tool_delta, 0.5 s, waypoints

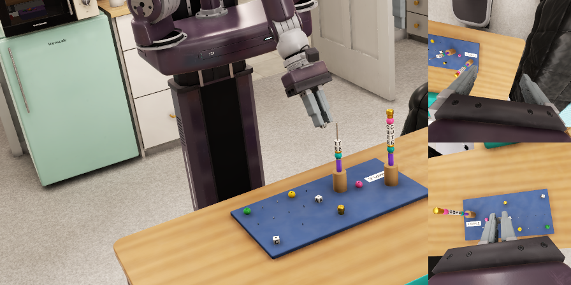R 158 567 1213, 24 85 -46, -89 0 -45, 13. L 427 429 1416, 0 100 0, 92 0 40, 94. Base. Camera 778, -6 43 90, 99 15 0

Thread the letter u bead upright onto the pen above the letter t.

R489456496500500500495 L500501500 B500500500
